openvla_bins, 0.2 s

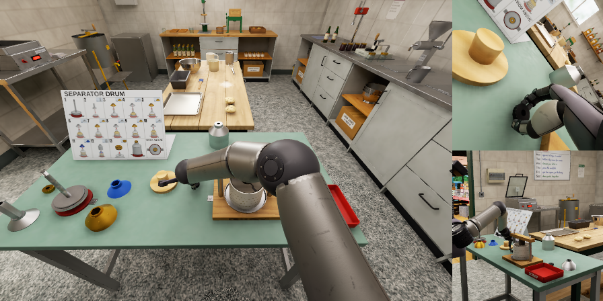R -121 127 666, 0 75 66, -1 -66 75, 27, tips 13 19 104, 20 58 105, 5 59 106, -8 36 47. Base. Camera 555, 1 -75 -67

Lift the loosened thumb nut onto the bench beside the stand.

128 129 129 128 128 128 41 128 128 128 128 128 128 128 128 128 128 128 128 128 128 128
